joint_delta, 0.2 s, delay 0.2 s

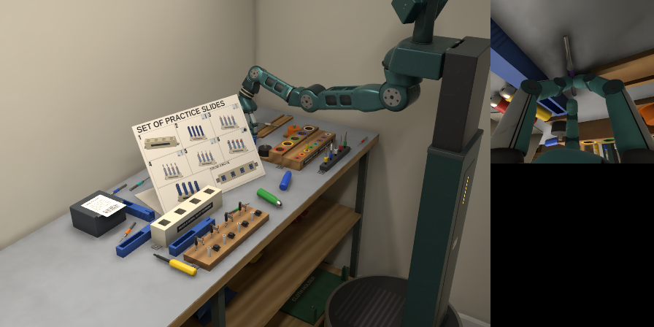R joints 5 68 37 29 -86 147, 675 11 17, -22 10 -97, -80 -59 12, 22, tips 0 -8 150, 8 5 150, -35 20 153. Torso joints 534. Base. Camera -468 1647 922, 51 -72 -46, -82 -57 -2

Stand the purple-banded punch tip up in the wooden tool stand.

R500529510499467519485t500503498i492495495m500500500 B500500500
